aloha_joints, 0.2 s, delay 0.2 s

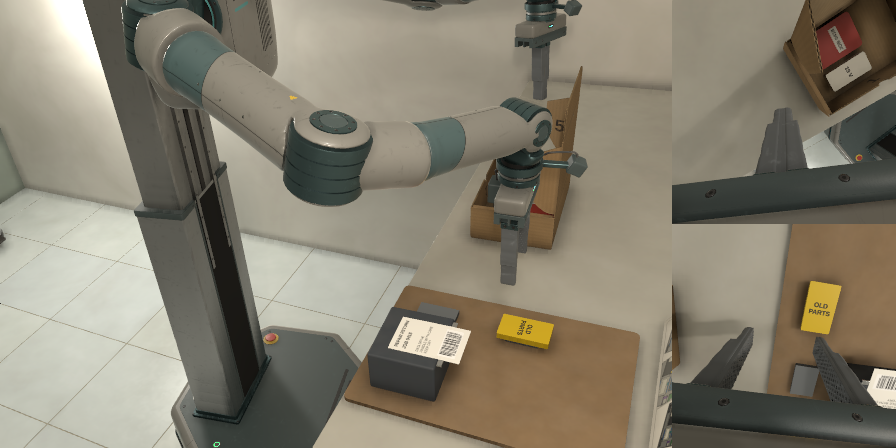R joints 78 38 -93 91 -99 78 -118, 645 -227 123, 0 3 -100, -14 -99 -3, 79. L joints 60 44 -53 91 72 -98 7, 661 312 195, 6 -12 -99, -52 -85 7, 0. Torso joints 862. Base. Camera 678 -1174 843, -29 78 -55, 96 28 -10
[1.046, 0.770, -0.926, 1.596, 1.255, -1.702, 0.121, 0.00, 1.363, 0.672, -1.632, 1.589, -1.730, 1.359, -2.066, 0.62, 0.862, 0.000, 0.000, 0.000]

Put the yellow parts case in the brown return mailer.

[1.046, 0.770, -0.926, 1.596, 1.255, -1.702, 0.121, 0.00, 1.296, 0.690, -1.638, 1.407, -1.740, 1.282, -2.245, 0.59, 0.862, 0.000, 0.000, 0.000]
